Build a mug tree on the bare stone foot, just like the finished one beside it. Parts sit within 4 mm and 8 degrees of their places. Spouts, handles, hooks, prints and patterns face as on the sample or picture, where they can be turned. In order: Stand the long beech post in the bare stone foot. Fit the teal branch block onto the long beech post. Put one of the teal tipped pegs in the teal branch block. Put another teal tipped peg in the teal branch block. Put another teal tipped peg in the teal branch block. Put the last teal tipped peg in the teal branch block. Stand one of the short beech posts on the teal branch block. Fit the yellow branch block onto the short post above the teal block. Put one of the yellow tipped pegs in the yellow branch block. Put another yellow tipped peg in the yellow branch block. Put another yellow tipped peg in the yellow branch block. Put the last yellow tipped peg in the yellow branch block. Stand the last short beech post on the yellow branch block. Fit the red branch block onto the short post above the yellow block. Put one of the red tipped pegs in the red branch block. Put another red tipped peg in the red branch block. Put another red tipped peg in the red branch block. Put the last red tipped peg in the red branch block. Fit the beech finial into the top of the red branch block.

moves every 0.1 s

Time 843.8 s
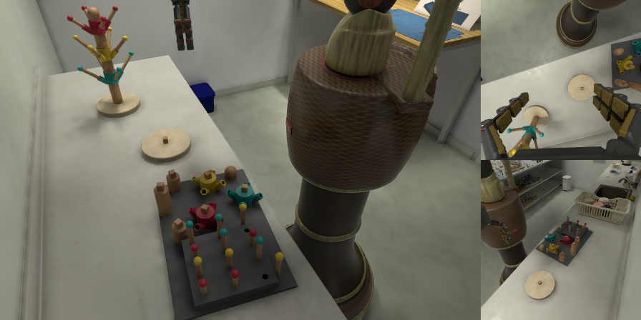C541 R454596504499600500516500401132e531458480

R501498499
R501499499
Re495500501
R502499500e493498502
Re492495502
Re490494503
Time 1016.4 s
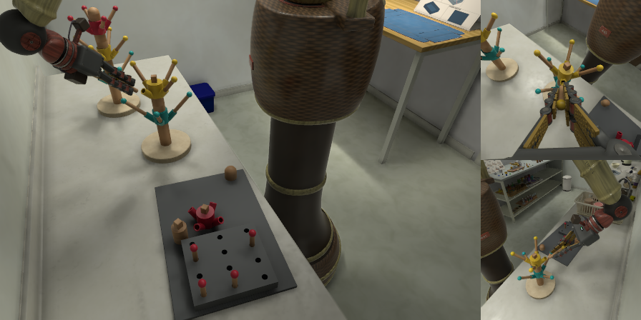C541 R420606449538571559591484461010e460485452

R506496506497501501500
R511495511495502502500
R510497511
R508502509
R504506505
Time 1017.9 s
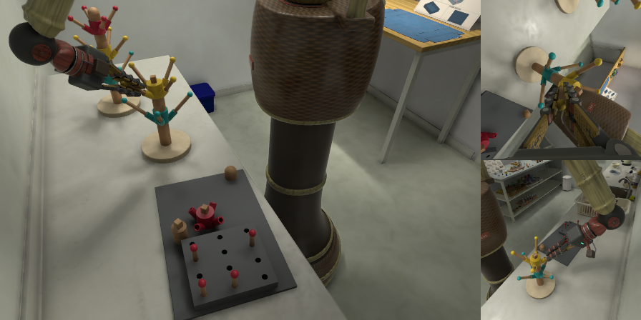C541 R424611453544568558511432572010e458489454

R503500503477464468500
R502500503494492493500
R501500503514523519500
R501500504524539533500
R501500504527542536500
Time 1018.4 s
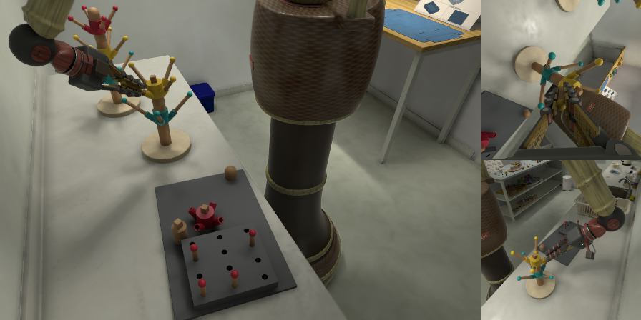C541 R424612454545568558520429568010e457490454

R501500503528542537500
R502501503528541537500
R502501503528541537500
R502500503526538535500
R501500502517525523500
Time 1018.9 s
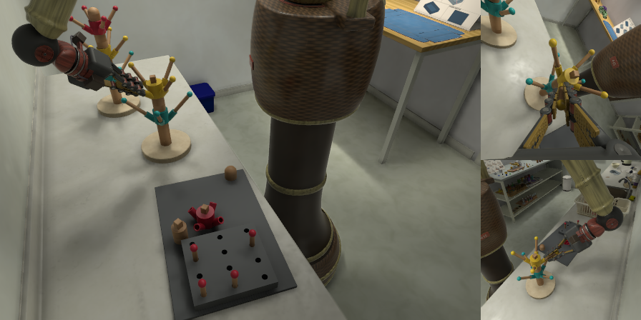C541 R424612455543568559584446502010e458489454

hold
hold
hold
R503501503489484486500
R504502504478467472500
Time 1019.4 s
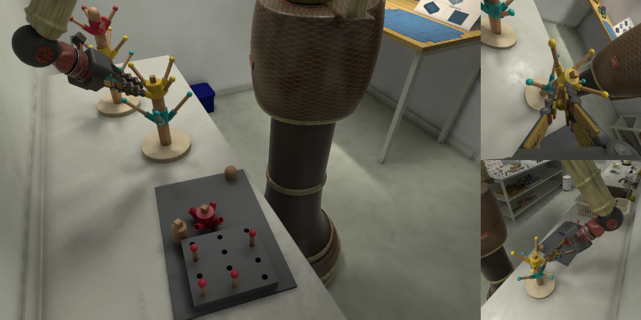C541 R424612455543568559584446501010e458490454

R506503504473459465500
R506503504472458464500
R506503504472458463500
R504502503473459463500
R503501503473460463500
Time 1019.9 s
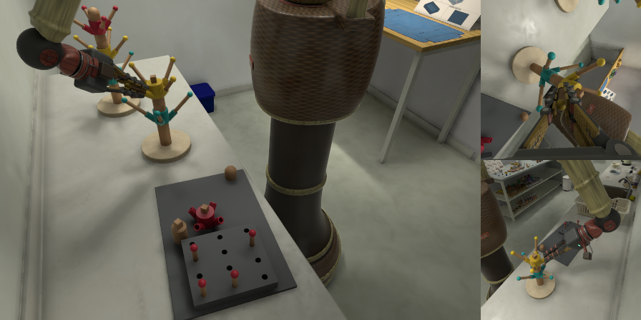C541 R425614456544567560501433575010e458490454

R503500502474462465500
R503500502483476478500
R503500502493490491500
hold
hold
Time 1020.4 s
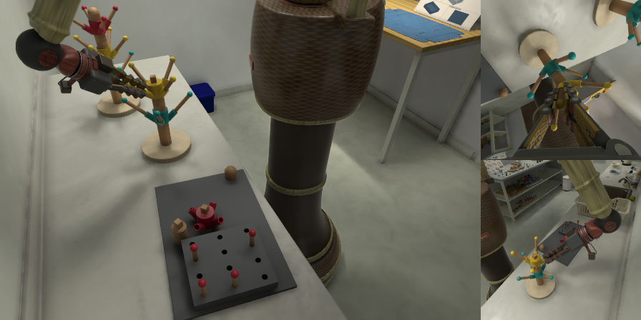C541 R425614456544567560462454580010e457491454

R503501503512517514500
R503502504525534527500
R502503505530542535500
R502504505530541537500
R503505506529540538500
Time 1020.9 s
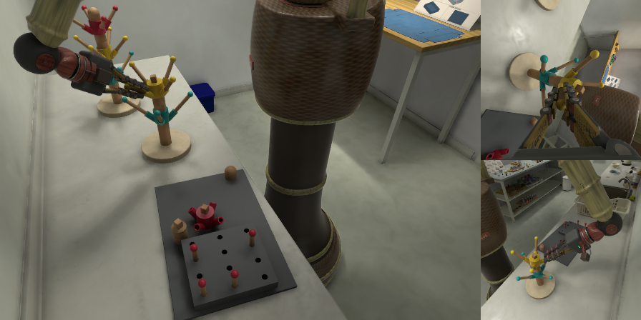C541 R425614456547565560537424553010e457493454

R503505505529540538500
R502504504528539539500
R503504504526537536500
R503504503517524524500
hold
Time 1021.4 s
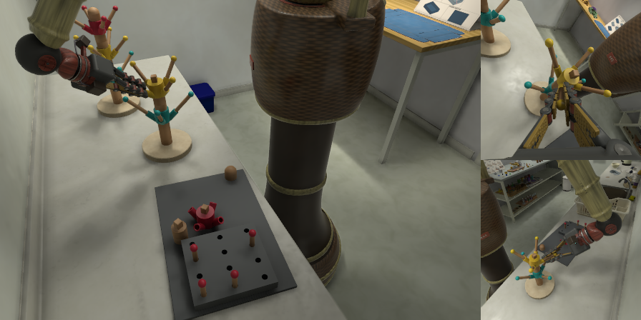C541 R425614457546564561585449490010e457494454

R503504503500502503500
hold
hold
R503501503497500503500
R503498502494499505500
R503495501493499505500
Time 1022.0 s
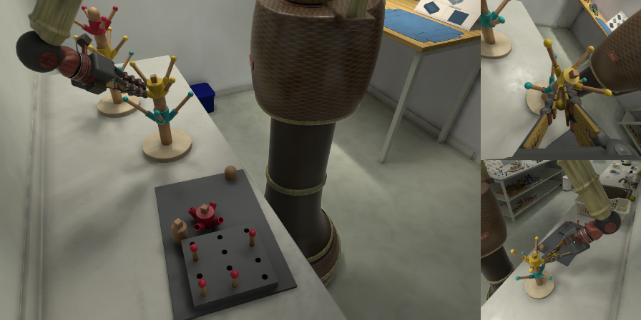C541 R425614457544566561587451489010e458490454

R503493500494499504519
R502494500496499503500
hold
hold
hold
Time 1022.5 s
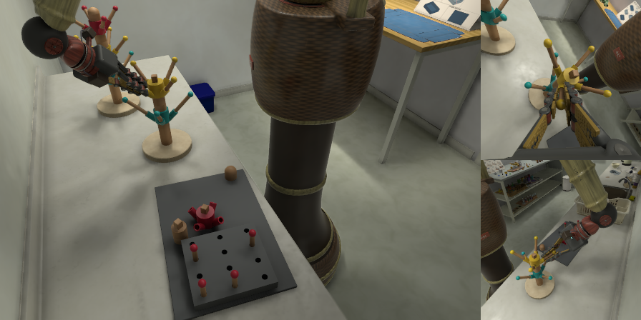C541 R426612456540572556589455494016e460484456

hold
hold
hold
R500498500
R498493497
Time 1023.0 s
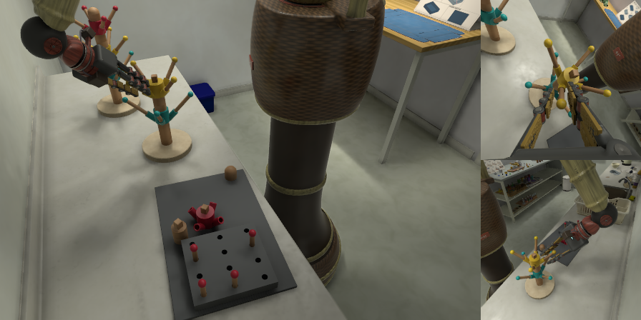C541 R425612456540572556589455494029e460484456

R495488493
R492482488
R490478485500500500505
R489476484501500501500
R490478484502499503500
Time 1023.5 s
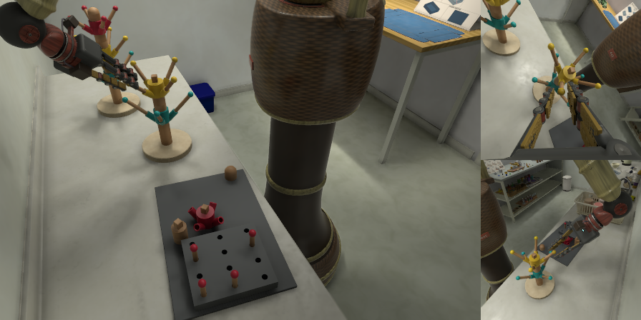C541 R420603448539572557590456494029e461483454

R494482478502500506500
R499485468501502508500
R507492455499504513500
R515501446498506517500
R521508446496508519500
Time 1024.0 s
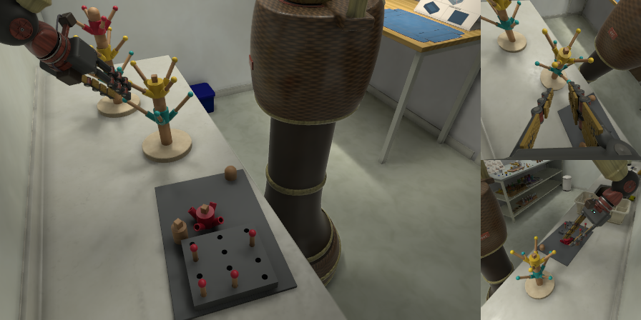C541 R423600426526580555597477488034e468480445

R524512451493509519500
R528518453489512519500
R532524452487515519500
R532526456486516517500
R532527461486516514500
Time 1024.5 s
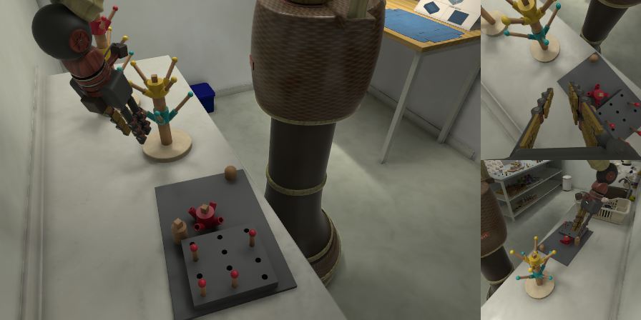C541 R438611402508594534594504467034e482473436

R533531463484516511500
R535537461483517510500
R537542461483517508500
R536544462484517506500
R531543466486514503500
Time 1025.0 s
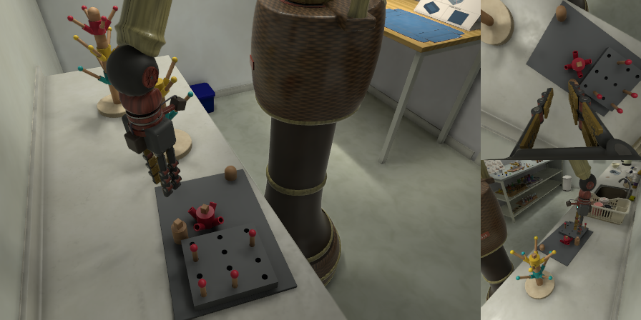C541 R456632381500600507580504440034e491476429

R524540473490510501500
R515531484494506500500
R507521495
R502510501
R501503502
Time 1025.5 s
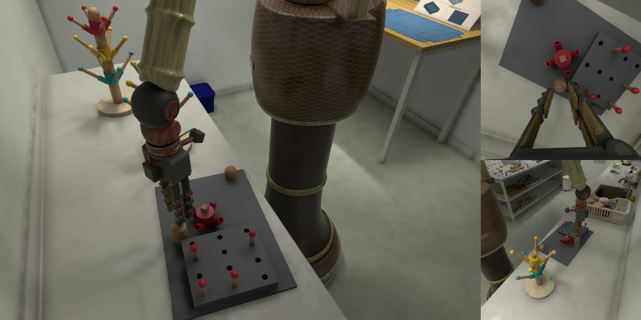C541 R461645375500600500575500434034e493487424

hold
R501498501
hold
hold
hold
hold
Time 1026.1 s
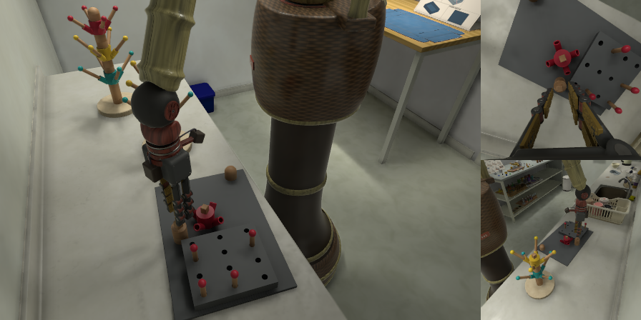C541 R461645375500600500575500434034e493487424

R500498502
hold
hold
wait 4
R500503501499500501500
R499509501
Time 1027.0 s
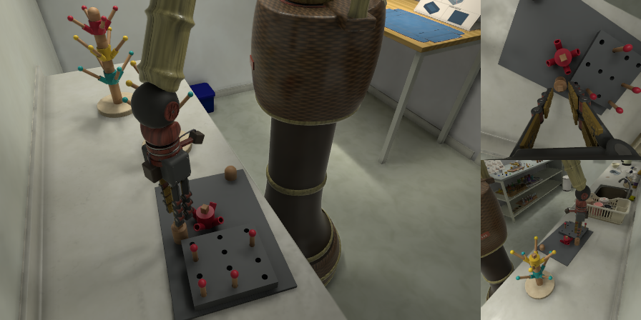C541 R461646375500600499575500434034e493487424

R499516501
R499519500500500500472
R500518501
R501512501
R501505501499500501500
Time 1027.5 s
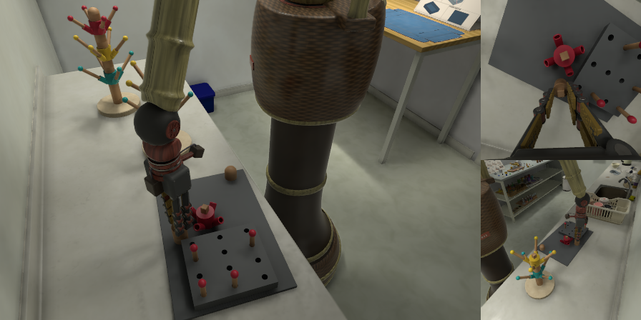C541 R460655374500600500575500434029e491496422

hold
hold
R501498501500500500492
R501498501500500500492
R501498501500500500493
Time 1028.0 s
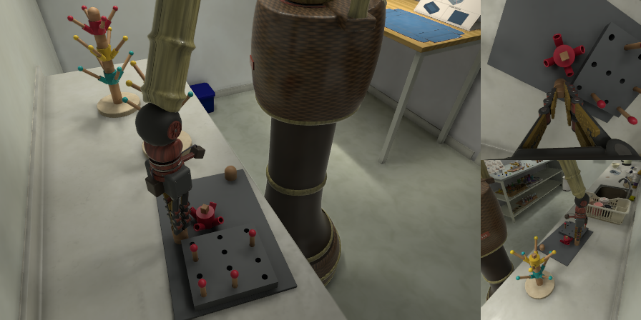C541 R460655374499600499575500434014e491496422

hold
hold
hold
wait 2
R501491501
R501483501
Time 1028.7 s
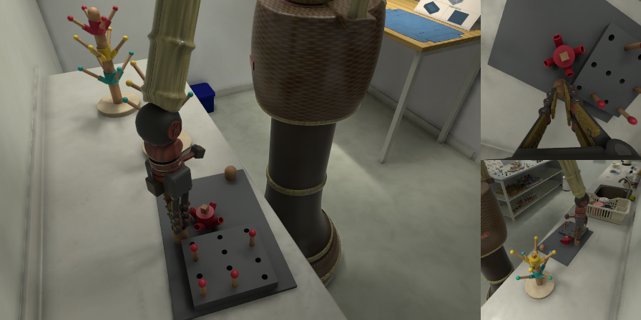C541 R460655374499600499575500434014e491495422

R500475503
R499471506500501500500
R497468515500502500500
R494467525500504500500
R491464536500506500500
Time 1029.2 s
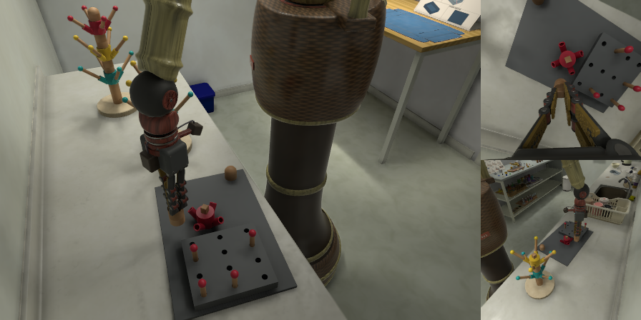C541 R459641380499600498573500432014e492481428

R489461544501508500500
R487458549501510500500
R487458553501512499500
R486458553501513499500
R486459554501514500500
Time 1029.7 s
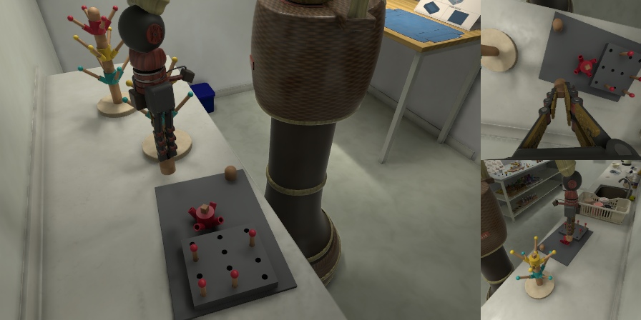C541 R452622402499600498561499421014e489460446

R486460554501514500500
R486461553501514500500
R486461553502515500500
R486461554502514500500
R486461556501514500500
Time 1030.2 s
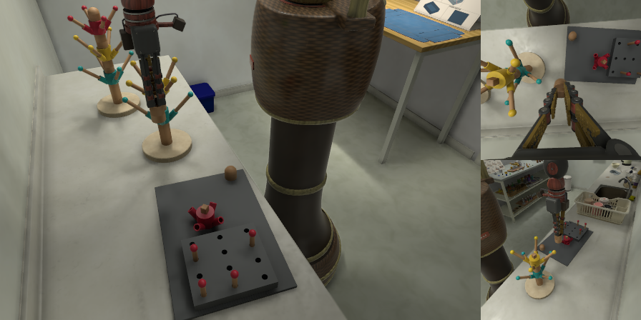C541 R444603429498600499539499408014e490442467

R486463557501513499500
R487467556501511499500
R488473552501509500500
R489481546501507500500
R491487540501505500500
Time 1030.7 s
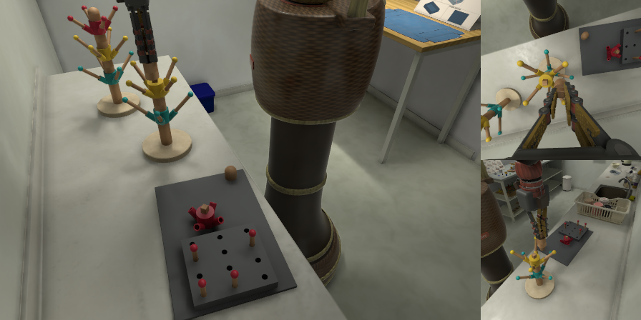C541 R436586459499600499519499402014e494431485

R493492530501503500500
R495496521
R498498512
R500498506
R501498503
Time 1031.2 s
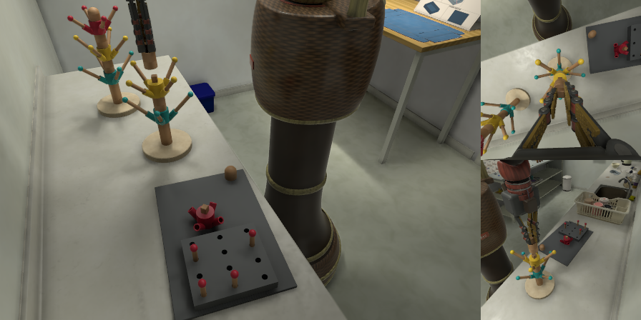C541 R434584468499600499516500401014e494430490

hold
R501498502500501500500
hold
hold
hold
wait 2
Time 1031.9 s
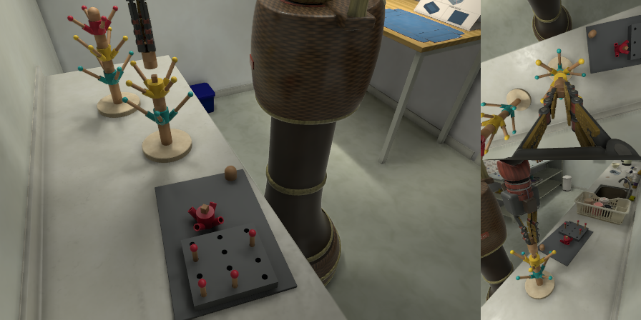C541 R434584468499600500516500401014e493430490

hold
hold
R502503501
R503508501
R503511501
R502510502
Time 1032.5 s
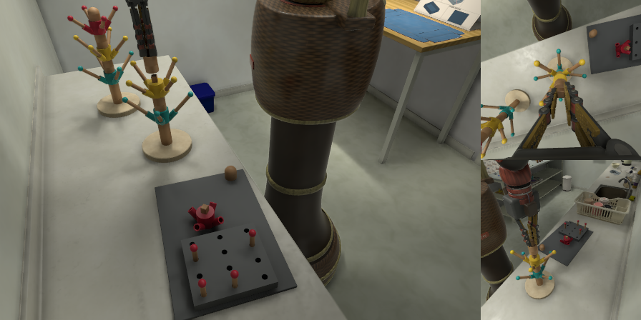C541 R434588468499600500516500401014e492432490

R502509502
R502508502
R502508502
R502509502
R501510502
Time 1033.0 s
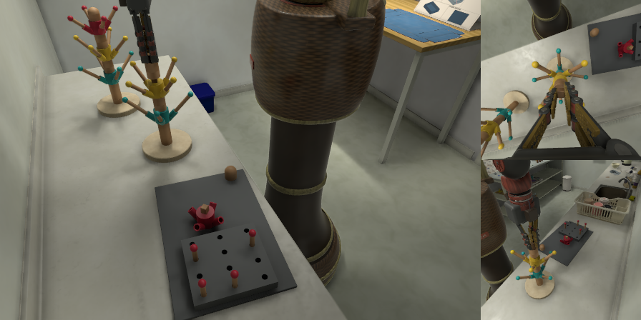C541 R434592468499600500516500401014e489434489

R502513502501500500500
R502511502
hold
R502508501
hold
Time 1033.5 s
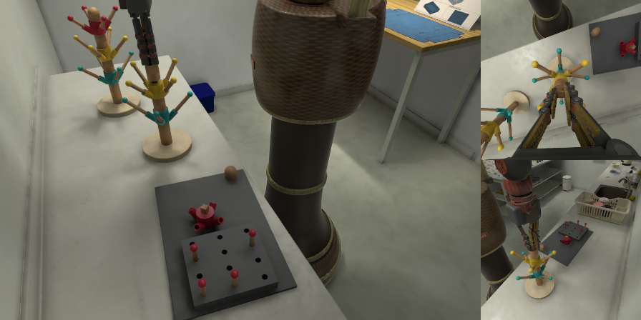C541 R434593468499600501515501401014e488436488

hold
R503508502
hold
R503510504499500500500
R503513506498500500500
R504515506498500500500
R505517504
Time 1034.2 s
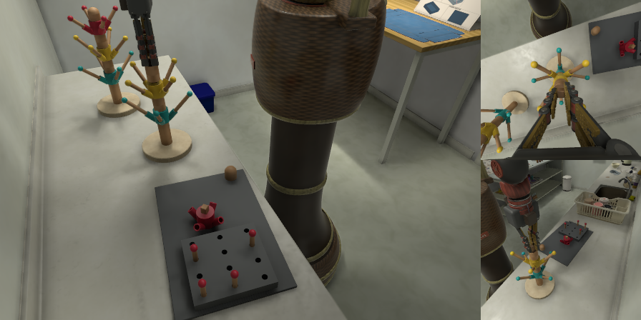C541 R434595469498600498515499401014e487436489

R506518503
R506518502
R506517502
R506519503
hold
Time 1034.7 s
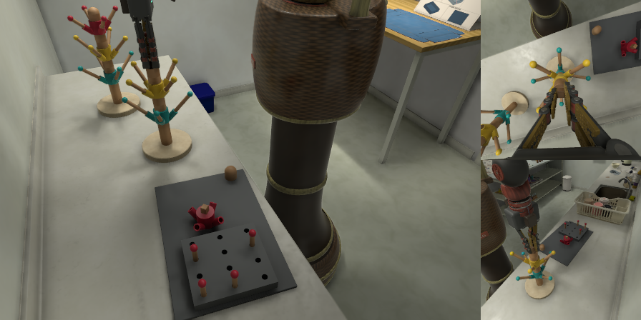C541 R434596469498600499515499401014e485437488

hold
hold
R505514502
R504509502500500499510
R503504502500500499507
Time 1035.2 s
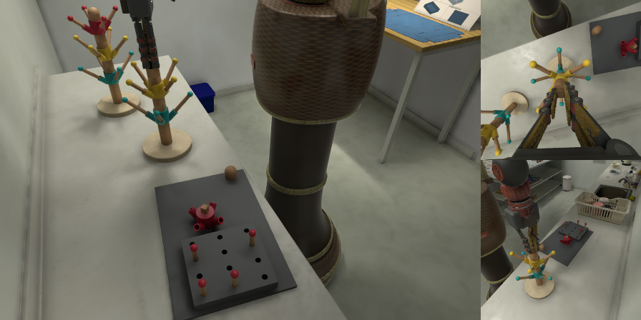C541 R434596469498600499515499401014e486437488

R503499502500500499511
R504498502
hold
hold
R502498501
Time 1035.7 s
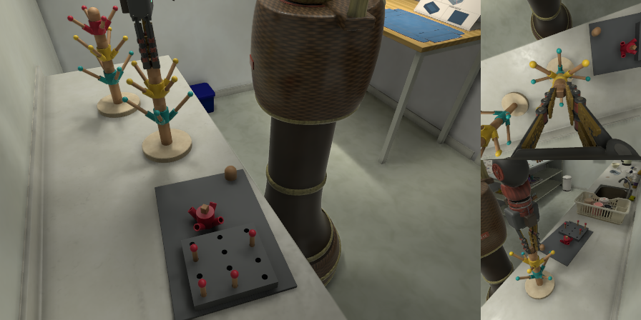C541 R434596469499600499515499401022e487437489

R501492501
R501485501500500501509
R502480499
R506481496500499500500
R513483486500497500500
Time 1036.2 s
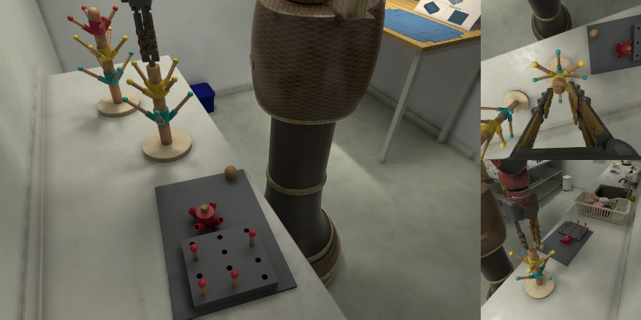C541 R435590468498600499516499401034e491433489

R520487476500495500500
R526492467500492500500
R528499461500490499500
R529509455500487499500
R528519451500484500500
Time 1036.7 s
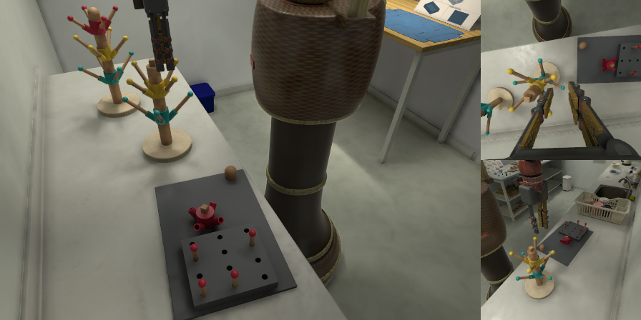C541 R449589448498600500533501406034e499431481

R525527454499483500500
R520532458499483499500
R517538459499481499500
R516543456499479499500
R517545455499478500500
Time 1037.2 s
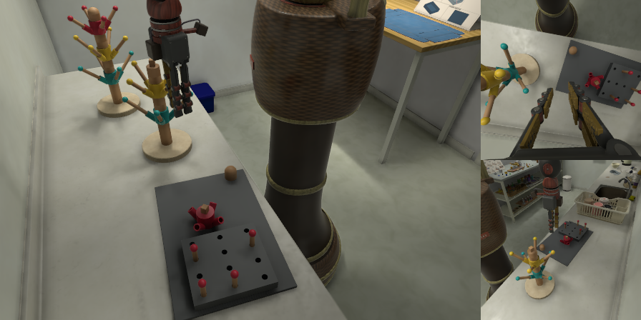C541 R459609424499600500563501422034e495444460

R517543454498478500500
R519542453498479500500
R520541452498480500500
R522540453499482500500
R521538456499484500500
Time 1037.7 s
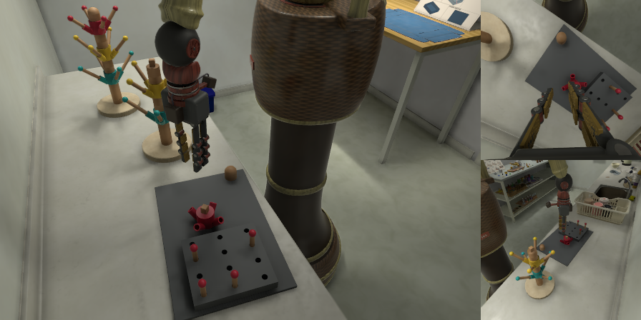C541 R470631399500600500586500449034e496464439

R519537461499487500500
R516535469498491500500
R510528482498494500500
R504518494
R501509500
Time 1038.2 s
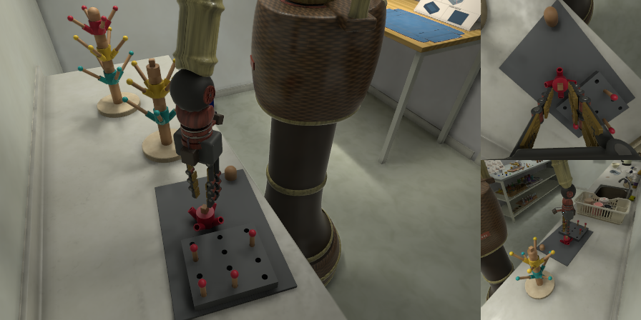C541 R475645387500600500592500460034e499480427

hold
hold
R501499500
hold
hold
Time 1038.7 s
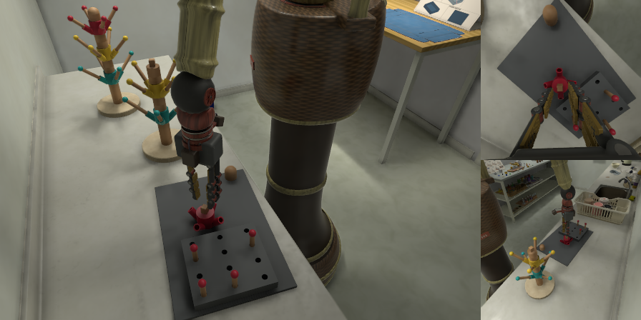C541 R476646387500600499592500460034e499481427

R500498501
hold
hold
hold
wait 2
R500503501
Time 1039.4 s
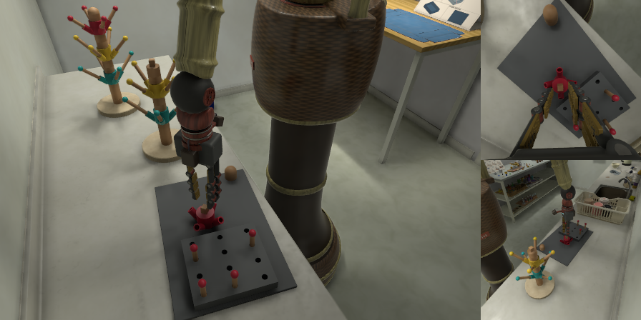C541 R475646387500600499592500460034e498481427

R500510501
R499516501500499500500
R500519501500499500472
R500517501
R501513501
